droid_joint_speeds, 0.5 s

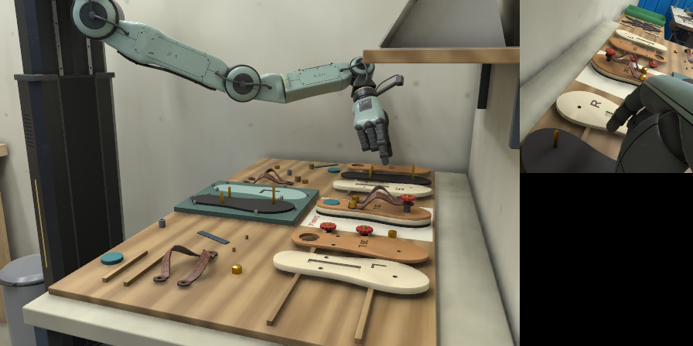R joints -47 60 41 -42 -100 116, 699 436 86, 32 11 -94, 33 -94 0, 52, tips 19 7 149, 20 105 150, 8 53 89, -13 49 80. Torso joints 566. Base. Camera 1212 -689 343, -63 74 -25, 76 65 0

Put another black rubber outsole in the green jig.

[0.00, -0.03, -0.06, 0.02, 0.08, 0.04, 0.54, 0.000, 0.000, 0.000, 0.000, 0.000, 0.000, 0.000, 0.000, 0.000, 0.000, 0.000, 0.000, 0.000, 0.000, 0.000, 0.000]
